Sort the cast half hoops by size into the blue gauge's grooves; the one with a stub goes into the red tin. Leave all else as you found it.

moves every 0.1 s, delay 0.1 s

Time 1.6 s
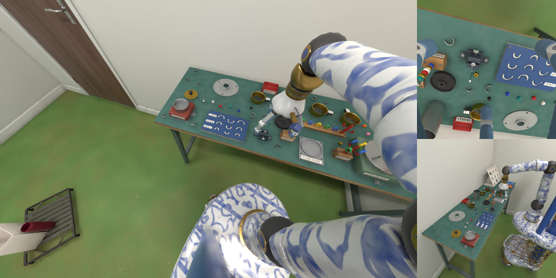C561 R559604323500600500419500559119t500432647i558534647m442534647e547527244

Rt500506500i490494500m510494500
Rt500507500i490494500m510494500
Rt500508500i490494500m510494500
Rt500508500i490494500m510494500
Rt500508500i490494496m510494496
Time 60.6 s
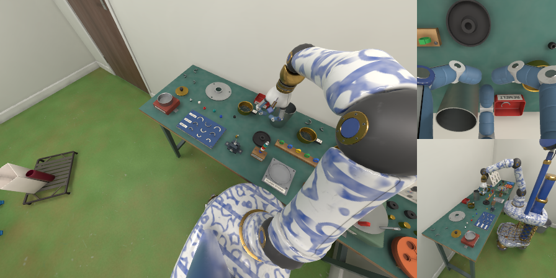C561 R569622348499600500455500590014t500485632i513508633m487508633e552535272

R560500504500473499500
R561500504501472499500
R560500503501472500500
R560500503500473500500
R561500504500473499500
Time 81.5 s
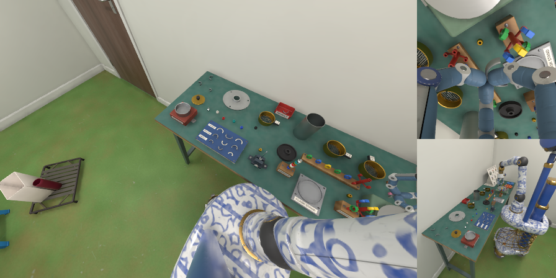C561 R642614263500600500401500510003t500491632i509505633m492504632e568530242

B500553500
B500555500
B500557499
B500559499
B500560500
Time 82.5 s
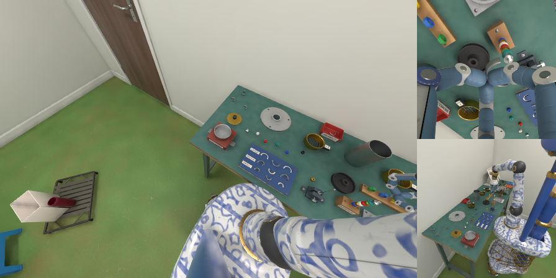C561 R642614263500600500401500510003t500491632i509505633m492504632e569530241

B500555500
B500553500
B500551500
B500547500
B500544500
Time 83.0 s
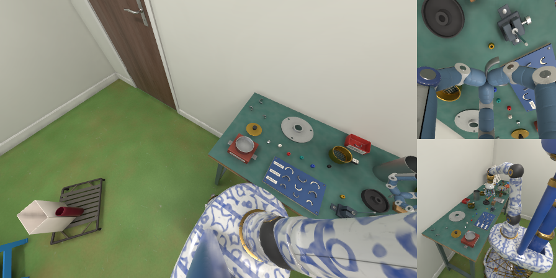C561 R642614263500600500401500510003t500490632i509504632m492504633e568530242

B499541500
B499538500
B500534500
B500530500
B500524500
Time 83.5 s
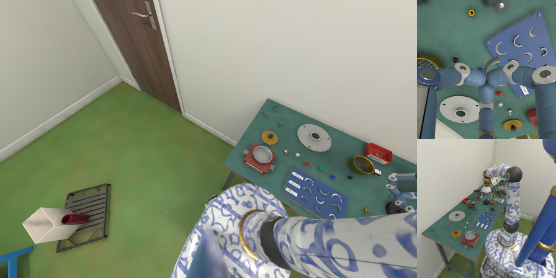C561 R642614263500600500401500510003t500490632i509504632m492504633e568530242

B500519500
B500515500
B500511500
Ri495497497m504500497 B500506500
hold
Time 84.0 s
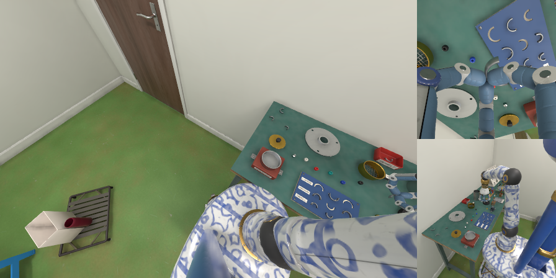C561 R642614263500600500401500510003t500490632i509504632m492504633e567530243

hold
B500501500
B500503500
B500504500
B500505500
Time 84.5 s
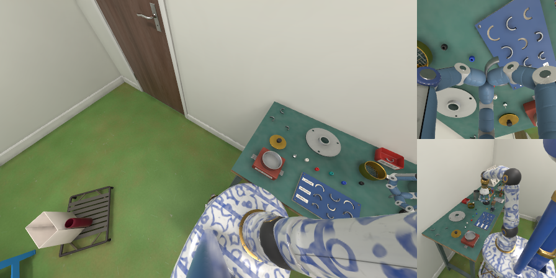C561 R642614263500600500401500510003t500490632i509504632m493504632e566530243

B500505500
B500506500
B500507500
B500508500
B500508500
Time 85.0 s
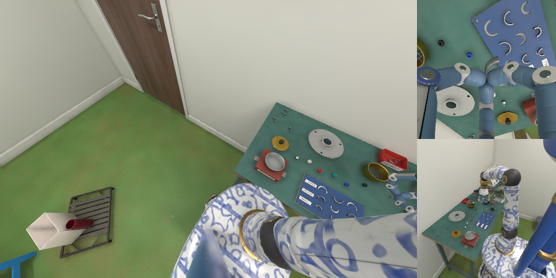C561 R642614263500600500401500510003t500490632i509504632m493504632e567530243

B500509499
B500509500
B500510500
B500510500
B500510500
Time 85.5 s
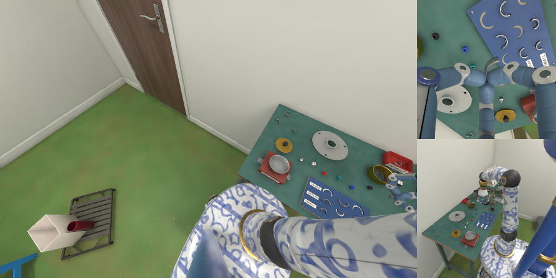C561 R642614263500600500401500510003t500490632i509504632m493504632e566530243

Rt500502499i495498497 B500510500
B500511500
B500511500
B500511500
B500510500
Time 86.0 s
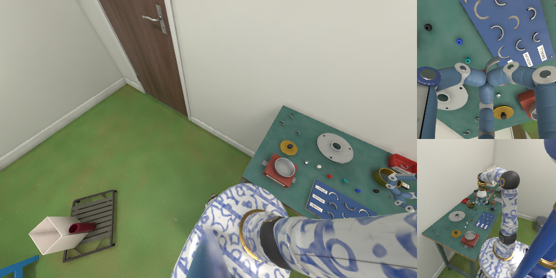C561 R642614263500600500401500510003t500491632i509504632m492504632e567530243

B500510500
B500510500
B500510500
B500509500
B500508500
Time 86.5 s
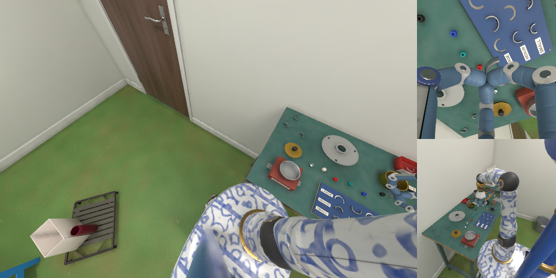C561 R642614263500600500401500510003t500491632i509504632m492504632e567530243

B500508500
B500508500
B500507500
B500506500
B500505500
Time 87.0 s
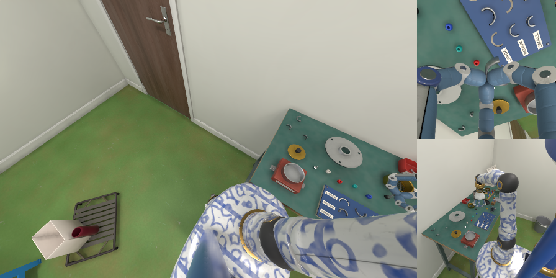C561 R642614263500600500401500510003t500491632i509504632m492504632e566530243

B500504500
Ri495499498m504499497 B500503500
B500503500
hold
Ri494498496
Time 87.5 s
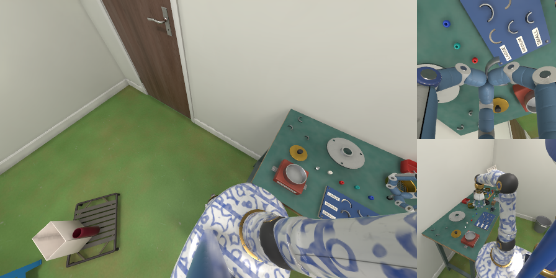C561 R642614263500600500401500510003t500491632i509505633m493504632e566530243

Rm504500497
hold
hold
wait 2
Rm504500498
hold
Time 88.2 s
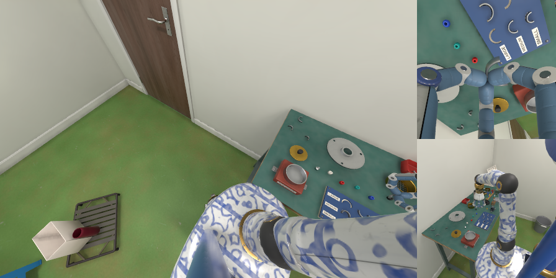C561 R642614263500600500401500510003t500491632i509505633m492504632e566530243

hold
hold
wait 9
R497511502500496500500
R494525503500492500500
R493540503500491500500
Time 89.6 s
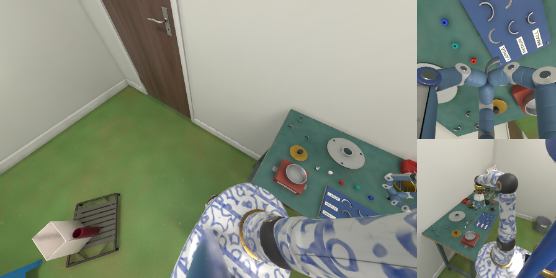C561 R641618264500600500400500506003t500491632i509505633m492504632e566530243

R494552503500492500500m504501498
R496557502500494500500
R497553501500497500500
R498541501
R499526500
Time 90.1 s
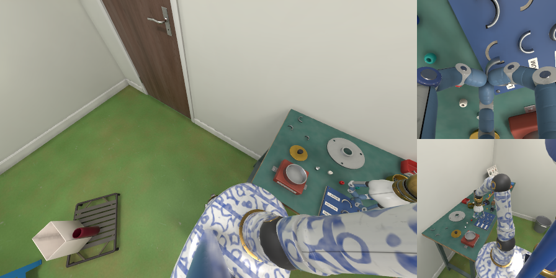C561 R639647265499600500400499496003t500491632i509505633m492504632e578534248

R500514500
Ri494497495
hold
hold
R501499498
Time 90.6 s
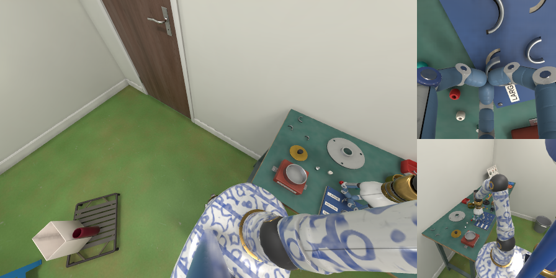C561 R639651265500600500400500496003t500491632i509505633m492504632e580535248

R502500496
R501502497
R500504499
R500505500
R500505500m503501499
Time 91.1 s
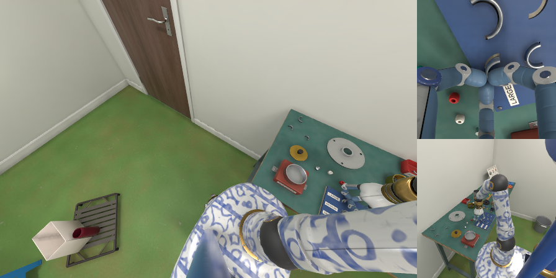C561 R639652264500600500400500496003t500491632i509505633m492504632e580535248

R500504500i493497495
hold
R500500501
R501500501
hold
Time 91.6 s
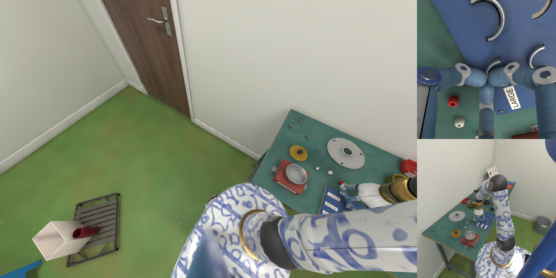C561 R640653264500600500400500496003t500491632i509505632m492504632e581536248

hold
Rm504500498
hold
Ri495497497m503500499
Rt500501500i498499499m501500500
Rt500499500i501500500m499500500
Rt500498500i501501500m499501500
Rt500497500i502501500m498501500
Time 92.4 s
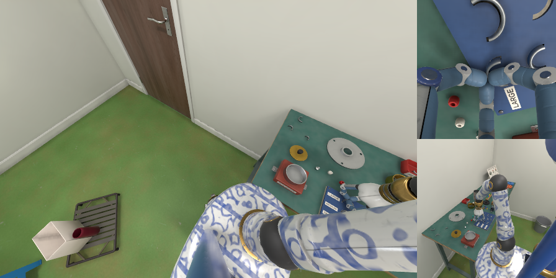C561 R640653264500600500400500496003t500492632i509506633m492505632e582536249

Rt500497500i503502500m497502500
Rt500496500i504502500m496502500
Ri503501500
Rt500497500i501500500
hold
